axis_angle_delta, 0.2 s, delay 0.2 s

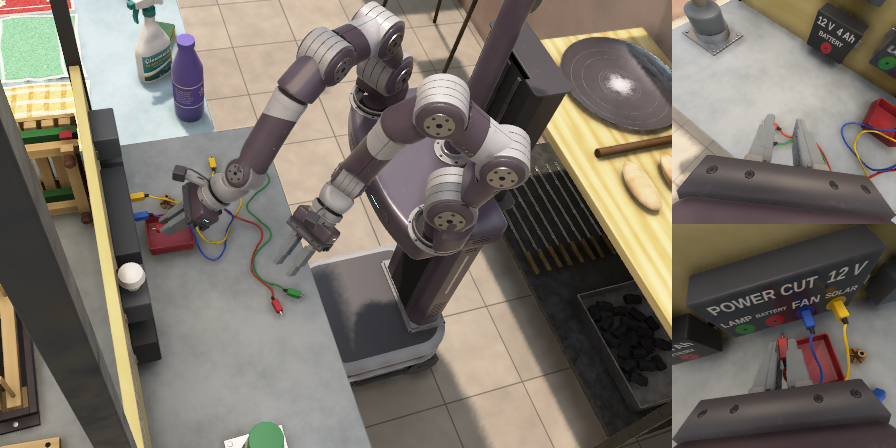R 596 9 119, 71 -8 -70, -12 -99 0, 13. L 381 164 126, 62 33 -71, 47 -88 0, 27. Base. Camera 669 806 1324, -29 -49 -82, -94 31 14

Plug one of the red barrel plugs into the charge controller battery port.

right position: 1.2 0.4 -1.2; rotation: 0.00 0.02 1.00 6.4; gripper: 0.0
left position: 0.0 0.0 0.0
base: 0.0 0.0 0.0
